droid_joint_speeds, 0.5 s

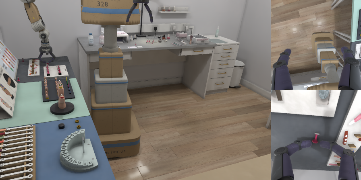R joints -52 79 -30 108 -18 -28 166, -36 -491 779, -17 -4 -98, 21 -98 0, 18, tips 0 -18 130, 0 16 131. L joints 125 12 -104 91 -83 34 -103, 386 136 1187, 0 0 -100, 0 -100 0, 126, tips 0 75 146, 0 -74 147. Torso joints 613. Base. Camera 1802 -174 1412, -88 19 -43, 19 98 5

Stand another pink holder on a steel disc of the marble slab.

[-0.45, -0.48, 0.95, -0.03, -0.48, -0.10, -0.34, 0.86, 0.000, 0.000, 0.000, 0.000, 0.000, 0.000, 0.00, 0.00, 0.00, 0.00, 0.00, 0.00, 0.00, 0.00, 0.000, 0.000, 0.000, 0.000, 0.000, 0.000, 0.001, 0.000, 0.000, 0.000]
